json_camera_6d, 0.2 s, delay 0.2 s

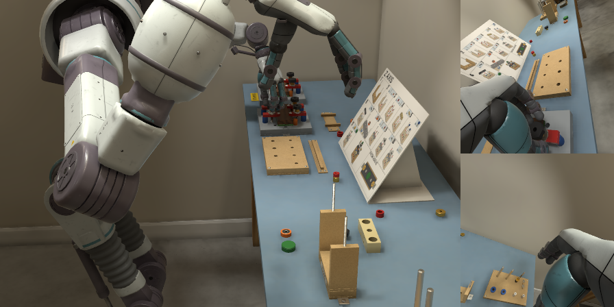R 131 -121 1064, 5 90 43, 97 6 -24, 119, tips 21 -14 152, 30 130 154, 6 130 155. L 145 -179 2265, 2 91 42, -52 -35 78, 37, tips 21 -30 153, 34 -87 155, 9 -89 155. Base. Camera 1696, -3 -91 -42
{"right": {"position": [0.131, -0.121, 1.064], "rotation": [0.244, -0.426, 0.871, 0.969, 0.065, -0.239], "gripper": 0.119, "thumb": [0.021, -0.014, 0.152], "index": [0.030, 0.130, 0.154], "middle": [0.006, 0.130, 0.155]}, "left": {"position": [0.145, -0.179, 2.265], "rotation": [-0.854, 0.236, -0.463, -0.520, -0.349, 0.780], "gripper": 0.037, "thumb": [0.021, -0.030, 0.153], "index": [0.034, -0.087, 0.155], "middle": [0.009, -0.089, 0.155]}, "base": [0.000, 0.000, 0.000]}

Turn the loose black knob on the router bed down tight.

{"right": {"position": [0.132, -0.121, 1.063], "rotation": [0.244, -0.426, 0.871, 0.969, 0.065, -0.239], "gripper": 0.119, "thumb": [0.021, -0.014, 0.152], "index": [0.030, 0.130, 0.154], "middle": [0.006, 0.130, 0.155]}, "left": {"position": [0.163, -0.171, 2.256], "rotation": [-0.854, 0.237, -0.463, -0.520, -0.349, 0.779], "gripper": 0.037, "thumb": [0.021, -0.030, 0.153], "index": [0.034, -0.087, 0.155], "middle": [0.009, -0.087, 0.155]}, "base": [0.000, 0.000, 0.000]}
